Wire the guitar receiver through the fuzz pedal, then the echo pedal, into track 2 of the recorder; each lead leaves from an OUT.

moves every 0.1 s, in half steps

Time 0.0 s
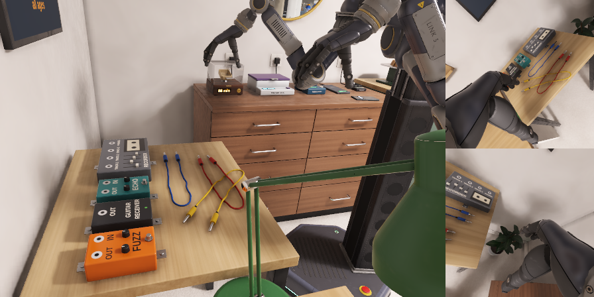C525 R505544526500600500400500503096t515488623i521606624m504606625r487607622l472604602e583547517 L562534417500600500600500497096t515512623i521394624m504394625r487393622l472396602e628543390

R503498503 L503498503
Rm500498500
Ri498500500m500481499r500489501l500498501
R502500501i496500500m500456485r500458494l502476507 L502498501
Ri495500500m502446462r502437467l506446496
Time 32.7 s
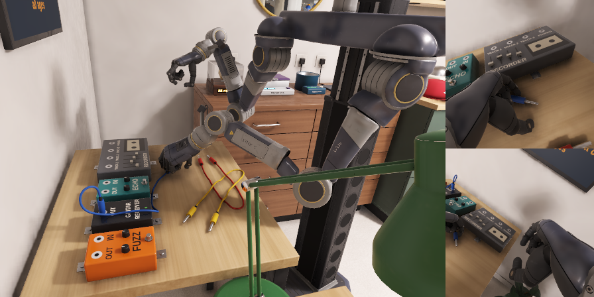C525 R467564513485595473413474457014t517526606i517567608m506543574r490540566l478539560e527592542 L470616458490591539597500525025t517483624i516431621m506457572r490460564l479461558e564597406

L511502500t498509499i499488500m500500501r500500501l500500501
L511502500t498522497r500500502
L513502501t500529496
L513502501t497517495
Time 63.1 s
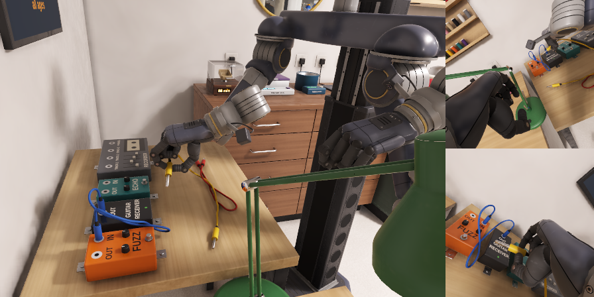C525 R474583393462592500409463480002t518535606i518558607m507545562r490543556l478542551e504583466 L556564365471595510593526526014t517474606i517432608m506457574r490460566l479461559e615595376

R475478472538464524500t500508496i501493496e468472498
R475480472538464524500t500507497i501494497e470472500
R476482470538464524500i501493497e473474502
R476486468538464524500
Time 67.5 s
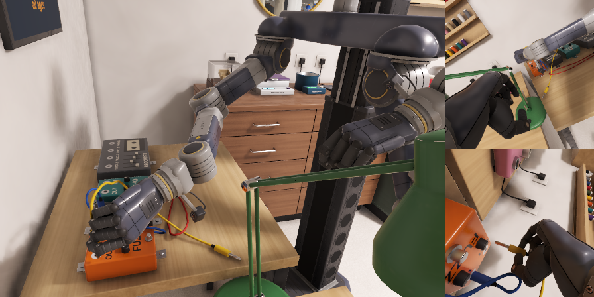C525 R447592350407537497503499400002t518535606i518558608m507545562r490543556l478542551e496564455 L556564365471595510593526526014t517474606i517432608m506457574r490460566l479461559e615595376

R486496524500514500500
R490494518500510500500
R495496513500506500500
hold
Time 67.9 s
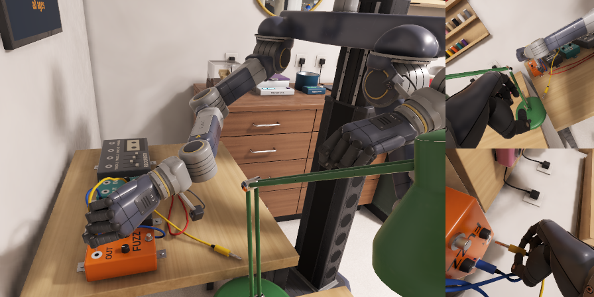C525 R445592353407538504495499400002t518535606i518558608m507545562r490543556l478542551e496564455 L556564365471595510593526526014t517474606i517432608m506457574r490460566l479461559e615595376

hold
hold
hold
hold
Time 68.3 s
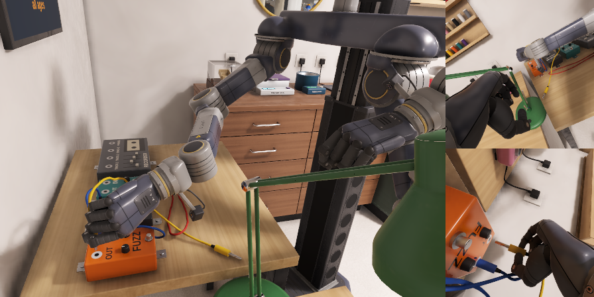C525 R445592354407537505495500400002t518535606i518558608m507545562r490543556l478542551e496564455 L556564365471595510593526526014t517474606i517432608m506457574r490460566l479461559e615595376

R498496504
hold
R500498504
hold
hold
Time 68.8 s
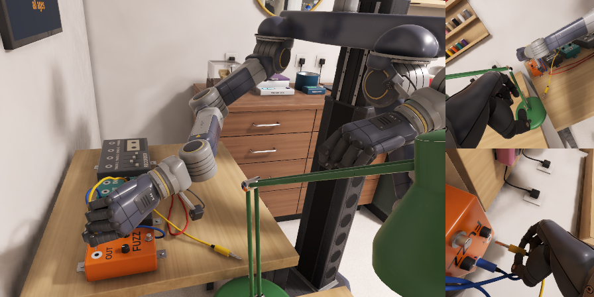C525 R445592354407537505495499400002t518535606i518558608m507545562r490543556l478542551e496564455 L556564365471595510593526526014t517474606i517432608m506457574r490460566l479461559e615595376

R499504502
R497510501501502498500
R499510502
R498508504
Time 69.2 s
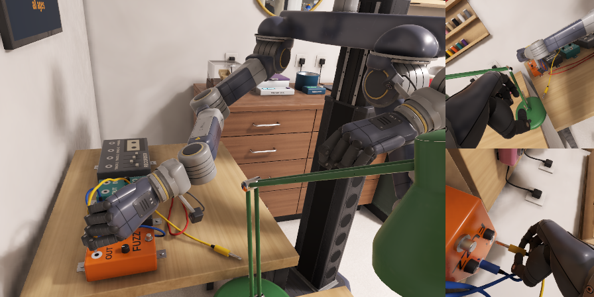C525 R444594354408538506494500400002t518535606i518558608m507545562r490543556l478542551e497564454 L556564365471595510593526526014t517474606i517432608m506457574r490460566l479461559e615595376

R500508504
R500510504
R501512503
R501514503
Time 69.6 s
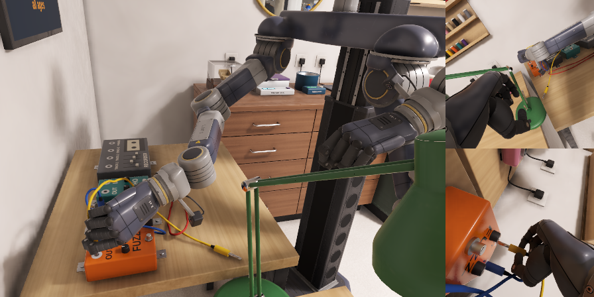C525 R444596354408538506494500400002t518535606i518558608m507545562r490543556l478542551e497564454 L556564365471595510593526526014t517474606i517432608m506457574r490460566l479461559e615595376

hold
hold
hold
R500512504t500509496i502491496
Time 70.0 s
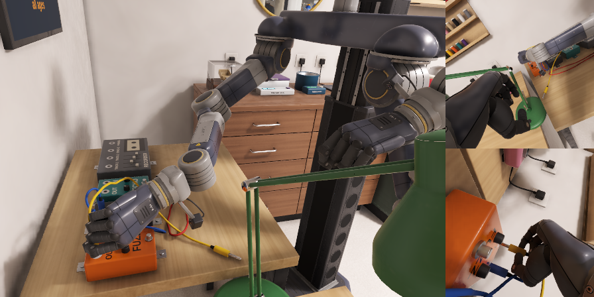C525 R444597354408538506494500400002t518535606i518558608m507545562r490543556l478542551e498565454 L556564365471595510593526526014t517474606i517432608m506457574r490460566l479461559e615595376

R500524506t501512494i503488494
R501530507t501514493i503486492
R500532506t502516491i501483489
R500538506t503518489i500480486
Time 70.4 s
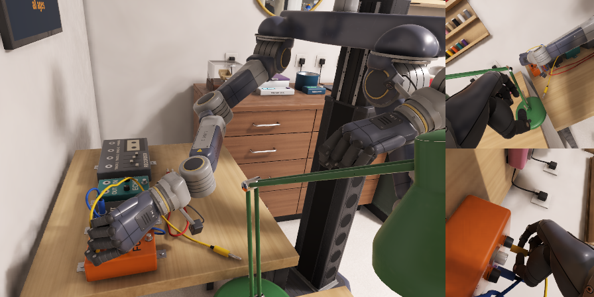C525 R444602354408538505494499400001t515536605i519558608m507545562r490543556l478542551e499566454 L556564366470595510593526526014t517474606i517432608m506457574r490460566l479461559e615595376

R500538506t505521488i504479485
R498528506t505523485i505477483
Rt507525484i506475481
hold
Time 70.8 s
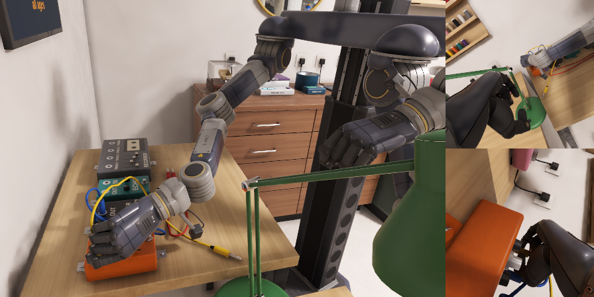C525 R444604354407537505494499400000t514537605i518558608m507545562r490543556l478542551e500567453 L557564366470595509593526526014t517474606i517432608m506457574r490460566l479461559e615595376

hold
R498508506t504513493i503486492
R498498506t500500499i500499500
R498496506t500498500i500501500
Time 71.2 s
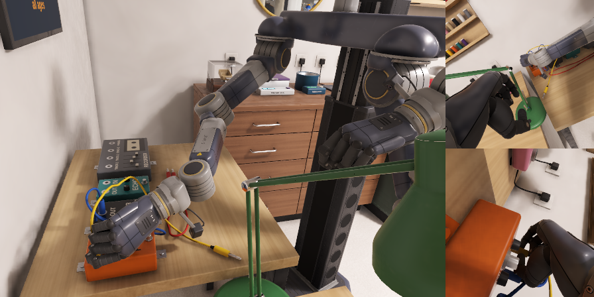C525 R445604354408539505494500400001t514536605i518559608m507545562r490543556l478542551e500567454 L556564365470595510593526526014t517474606i517432608m506457574r490460566l479461559e615596376

R502496505t500497501i500502500
R524492506t500496501i500503500
R550488504498500499500t500494501i499506499m500499503r500499502l500499501
R578478506497502492500t501496500m500499506r500496503l501497503e500506506
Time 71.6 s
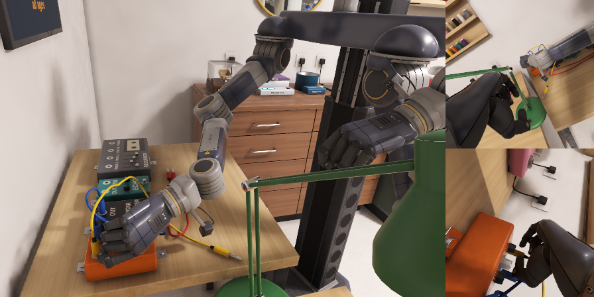C525 R452602354408540505494499400010t514530606i518565608m507544564r490542557l478541551e500568455 L556564365471595510593526526014t517474606i517432608m506457574r490460566l479461559e615595376

R596468510495504481500t502498501m500500506r500499505l500499504
R593464515489508463500m500500506r500499504l500499503
R583462519486512451500t502499500m500500505r500501505l500501504
R572464524485514444500m500499505l501499504
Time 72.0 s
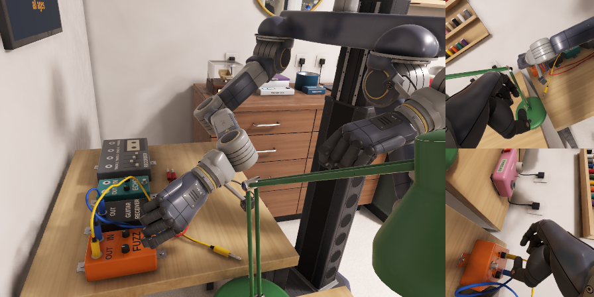C525 R472596357424565506486493401012t517528606i517567607m507544572r490541563l478540557e499570457 L556564365470595510593526526014t517474606i517432608m506457574r490460566l479461559e615595376

R567468526483514443500r500500503l501499504
R562474528483514443500
R557482530485514444500i500499500r500499501e499514513
R550492532485514444500r500499501
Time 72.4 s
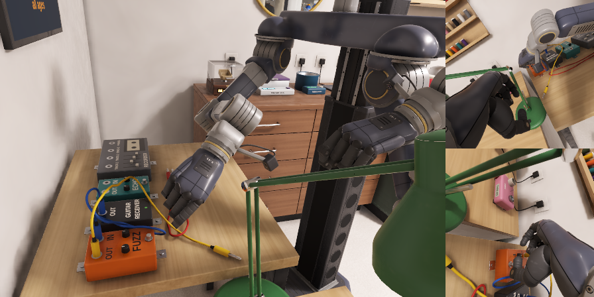C525 R487592363459591502473490404012t517528606i517566607m507543574r490540565l479539560e500573459 L556564365470595510593526526014t517474606i517432608m506457574r490460566l479461559e615595376

R543500531485514444500
R537512531483512443500
R533522531483512443500
R525532528485514444500
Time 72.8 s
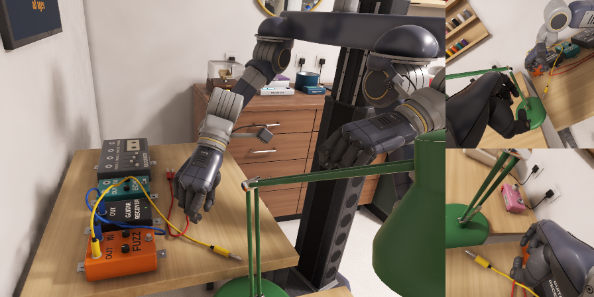C525 R496596369502600491459493409012t517528606i517566607m507543574r490540566l479539560e502582466 L556564365471595510593526526014t517474606i517432608m506457574r490460566l479461559e615595376

R519540523486512446500
R512544518487510453500
R509546515488510462500
R506544511492506477500
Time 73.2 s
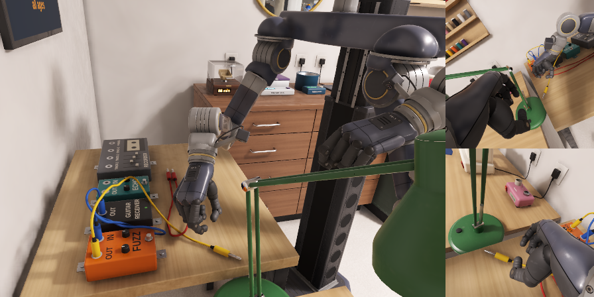C525 R500606372533593481451499413012t517528606i517566607m507543574r490540566l479539560e508591475 L556564365471595510593526526014t517474606i517432608m506457574r490460566l479461559e615595376

R504540506496502490500
R501524503
hold
R500498504500500500500
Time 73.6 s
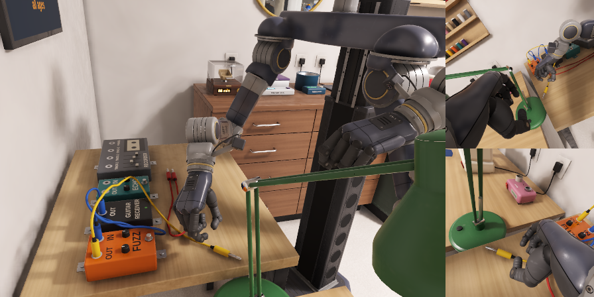C525 R500610372535591479450500413012t517528606i517566607m507543574r490540566l479539560e510593477 L556564365471595510593526526014t517474606i517432608m506457574r490460566l479461559e615595376

hold
R502500501
R508504497
R516510494
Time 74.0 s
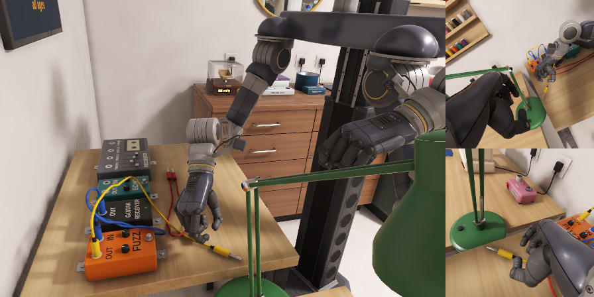C525 R501611372535591479450500413012t517528606i517566607m507543574r490540566l479539560e510593477 L556564365471595510593526526014t517474606i517432608m506457574r490460566l479461559e615595376

R520522493
R523530492
R516532494
R507532499
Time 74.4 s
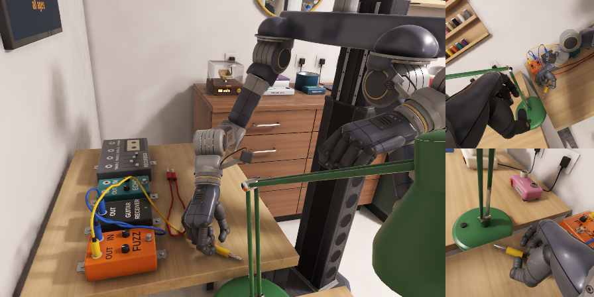C525 R505617370535591480450500413012t517528606i517566607m507543574r490540566l479539560e513595477 L556564365471595510593526526014t517474606i517432608m506457574r490460566l479461559e615595376

R504526502
R501516503
R501508503
Rt500500501
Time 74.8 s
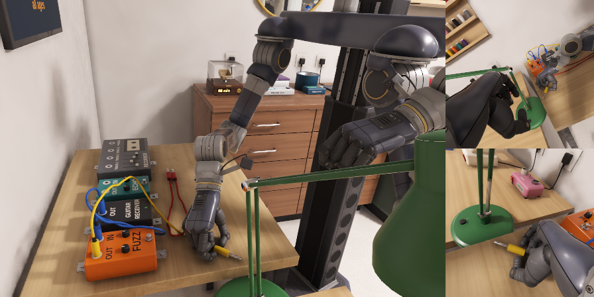C525 R505621370535591479450499413012t517528605i517566607m507543574r490540566l479539560e514596478 L556564366470595510593526526014t517474606i517432608m506457574r490460566l479461559e615595376

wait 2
Rt500504501i501496501
hold
Ri501495500
Rt499503500i500495500
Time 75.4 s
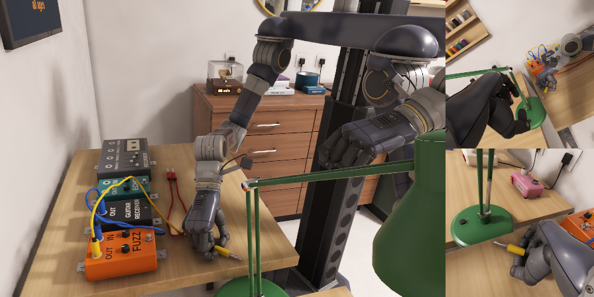C525 R505621370535591479450499413007t518531606i518562608m507543574r490540566l479539560e514596478 L556564365470595510593526526014t517474606i517432608m506457574r490460566l479461559e615596376

Ri500495500
Rt499502500i500495500
Rt500501499i500498498
Rt501507496i502492495m500500498r500501498l500500498
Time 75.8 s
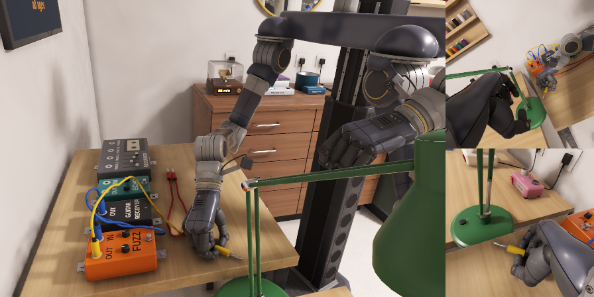C525 R505621370535591479450499413003t518532606i518558608m507543574r490540566l479539560e514596478 L556564365470595510593526526014t517474606i517432608m506457574r490460566l479461559e615595376

Rt501514493i502488492m500500497r500500497
Rt501515493i503486492m500500497r500500497l501500497
Rt501515493i503485493m500500497r500500497
Rm500500497r500500497l501501497
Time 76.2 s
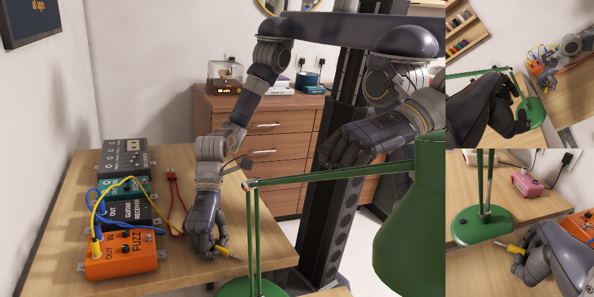C525 R505621370535591479450499413001t518534605i519557607m507543571r490540562l479539557e514596478 L556564365471595510593526526014t517474606i517432608m506457574r490460566l479461559e615595376

Rt501515492i503485492m500500497r500500497
Rm500500497r500500497l500500498
Rm500500497r500501497l500500498
R501488503
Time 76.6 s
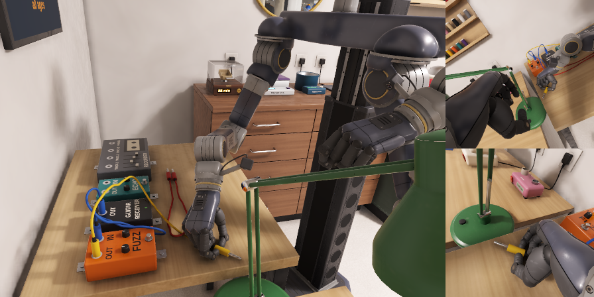C525 R505621370535591479450499413001t518534606i519557607m507543567r490540559l479540554e514596478 L556564365471595510593526526014t517474606i517432608m506457574r490460566l479461559e615595376

R501462503m500500497l500501498
R495428507500498506500t501514492i503487492r499501498e476482490
R488404514500494515500t501509495i502491495m500501498
R476392522504490528500t501510495r500501499l500501499
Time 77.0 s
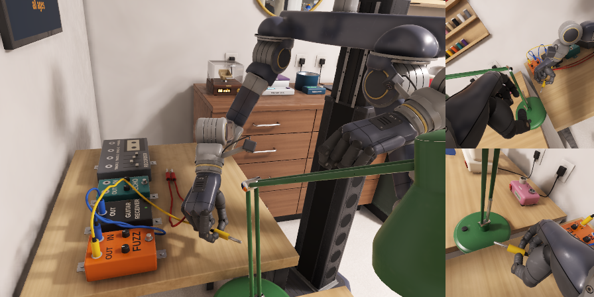C525 R504610371532593480451498413001t518534606i519557607m507543564r490541557l479541552e510592476 L556564365471595510593526526014t517474606i517432608m506457574r490460566l479461559e615595376

R465390531505486539500t501511494i502489494m500501499r500502499
R453398541508482549500t501513493i502487492m500501499
R440412551508480553500t501515491i502486491
R429426557508480553500i503485491
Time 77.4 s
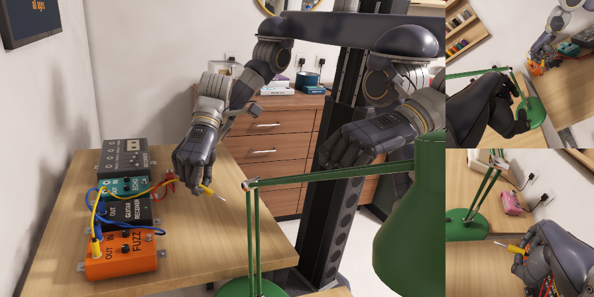C525 R492585380498599487467487407002t518534606i519557607m507545562r490543556l478541551e500584474 L556564365470595510593526526014t517474606i517432608m506457574r490460566l479461559e615595376

R420438562507480551500t501514492i502487492e454474533
R415452564507480551500t501512493i501488493e460482548
R411466567506482552500t501507496i500492496l500501499e471494559
R408478565506482552500t502506497i497494497
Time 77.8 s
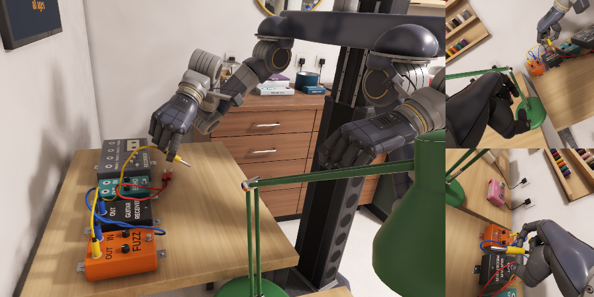C525 R474575392465593489485483403001t517534606i524556607m507545562r490543556l478542551e491581484 L556564365470595510593526526014t517474606i517432608m506457574r490460566l479461559e615595376

R403492566508480553500
R403504566508480553500l500500501
R404516564507480555500
R409528557507480555500
